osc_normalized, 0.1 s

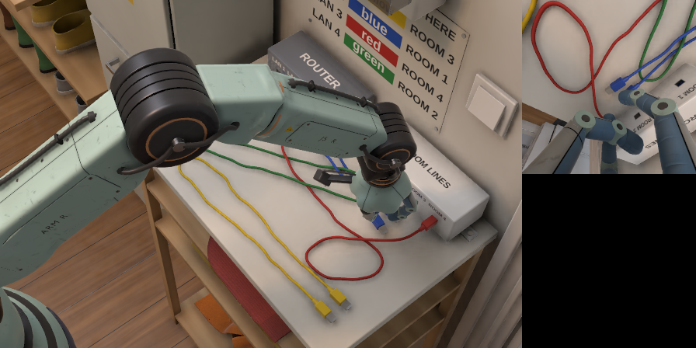R 617 -21 74, 15 7 -99, 88 44 17, 33, tips 0 28 103, 19 11 147, -20 11 146. Base. Camera 156 -559 1149, 24 53 -82, 91 -42 0

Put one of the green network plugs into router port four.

[-0.073, 0.116, 0.000, 0.019, -0.016, 0.184, 0.54, 0.000, 0.000, 0.000, 0.000, 0.000, 0.000, 0.000, 0.000, 0.000, 0.000, 0.000, 0.000]
